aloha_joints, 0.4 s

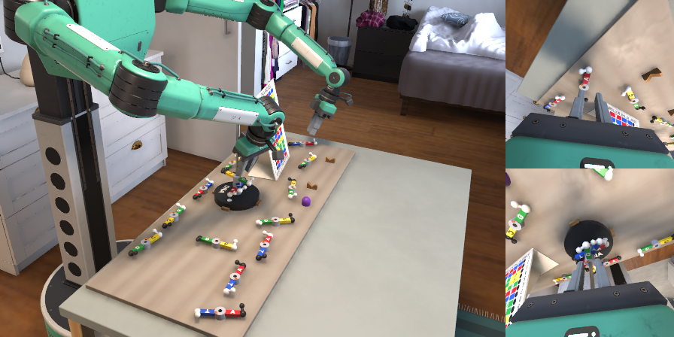R joints 77 17 -105 79 104 -74 -104, 541 -13 123, -36 12 -93, -32 -95 0, 21. L joints 74 48 -105 61 110 -76 -138, 601 437 80, -30 -22 -93, 57 -82 0, 21. Torso joints 778. Base. Camera 1040 -1094 770, -35 81 -48, 91 41 3
[1.286, 0.841, -1.829, 1.061, 1.924, -1.335, -2.410, 0.19, 1.352, 0.291, -1.829, 1.378, 1.816, -1.284, -1.807, 0.19, 0.778, 0.000, 0.000, 0.000]

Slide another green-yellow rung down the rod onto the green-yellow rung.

[1.263, 0.830, -1.832, 1.033, 1.901, -1.337, -2.486, 0.19, 1.361, 0.438, -1.823, 1.507, 1.801, -1.218, -1.630, 0.19, 0.778, 0.000, 0.000, 0.000]
